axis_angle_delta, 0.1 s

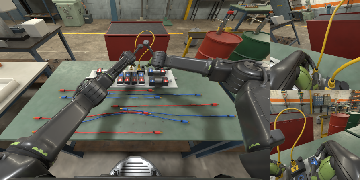R 678 -101 134, 47 38 -80, 70 -71 7, 13, tips 17 27 106, 17 67 107, 6 43 74, -10 40 66, -22 39 59. L 768 21 66, 37 -36 -86, -76 -64 -6, 4, tips 18 -32 108, 18 -56 109, 6 -45 63, -10 -43 55, -22 -42 50. Base. Head 0 49. Camera 103 -1 526, 66 0 -75, 0 -100 0

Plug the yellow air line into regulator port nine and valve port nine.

right position: 0.0 0.0 0.0; rotation: -0.91 0.40 -0.14 0.1; gripper: 1.3; thumb: 0.0 0.0 0.0; index: 0.0 0.0 0.0; middle: 0.0 0.0 0.0; ring: 0.0 0.0 0.0; little: 0.0 0.0 0.0
left position: -0.2 0.2 -0.5; rotation: 0.18 -0.98 -0.07 0.3; gripper: 0.0; thumb: -0.1 -0.6 -0.5; index: 0.3 1.2 -0.8; middle: 0.0 0.0 0.0; ring: 0.0 0.0 0.0; little: 0.1 0.0 0.0
base: 0.0 0.0 0.0
